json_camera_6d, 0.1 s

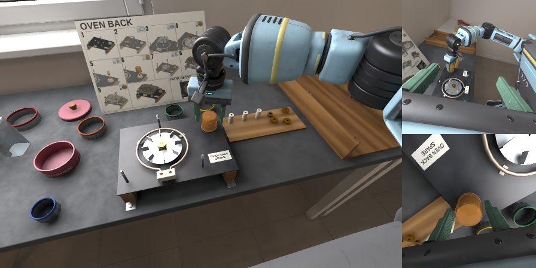R 25 -47 569, 0 66 75, -99 -10 9, 58. L -295 -134 203, 92 4 40, 25 73 -64, 110. Base. Head -14 49. Camera 1284, 0 -66 -75
{"right": {"position": [0.025, -0.047, 0.569], "rotation": [-0.140, 0.744, -0.654, -0.990, -0.105, 0.093], "gripper": 0.058}, "left": {"position": [-0.295, -0.134, 0.203], "rotation": [0.316, -0.683, -0.658, 0.248, 0.729, -0.638], "gripper": 0.110}, "base": [0.000, 0.000, 0.000], "head": [-0.251, 0.850]}

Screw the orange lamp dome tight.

{"right": {"position": [0.025, -0.047, 0.569], "rotation": [0.322, 0.708, -0.629, -0.947, 0.243, -0.211], "gripper": 0.058}, "left": {"position": [-0.295, -0.134, 0.203], "rotation": [0.315, -0.683, -0.658, 0.248, 0.729, -0.638], "gripper": 0.110}, "base": [0.000, 0.000, 0.000], "head": [-0.251, 0.850]}
